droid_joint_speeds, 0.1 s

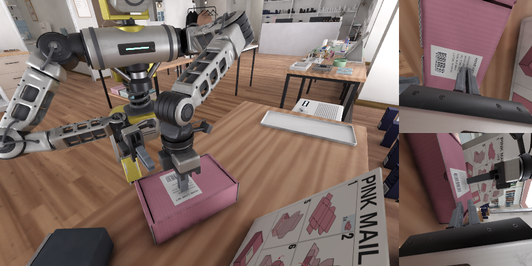R joints 25 42 -86 133 -46 -77 -3, 365 -74 883, 94 21 -27, 27 1 96, 12. L joints 100 1 -120 73 -71 66 -24, 476 -20 879, 0 0 -100, 100 2 0, 4. Torso joints 406. Base. Camera 787 -126 1231, -76 39 -52, 47 88 -3

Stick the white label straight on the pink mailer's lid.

[-0.02, 0.07, 0.00, 0.06, -0.02, 0.00, 0.01, 0.89, -0.08, 0.00, -0.07, 0.12, -0.12, -0.14, 0.14, 0.94, 0.000, 0.000, 0.000, 0.00]
